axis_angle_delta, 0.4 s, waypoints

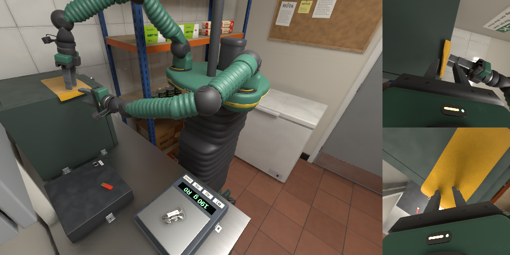R 575 -404 422, 16 -15 -98, -67 -75 0, 36. L 566 -295 401, 25 -97 -4, 1 -3 100, 42. Base. Camera 779 517 742, -62 -53 -58, -67 74 4

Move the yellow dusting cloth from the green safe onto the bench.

right position: -2.8 -0.8 6.1
left position: 0.7 -4.9 -0.3; rotation: 0.51 -0.69 0.52 0.1
base: 0.0 0.0 0.0
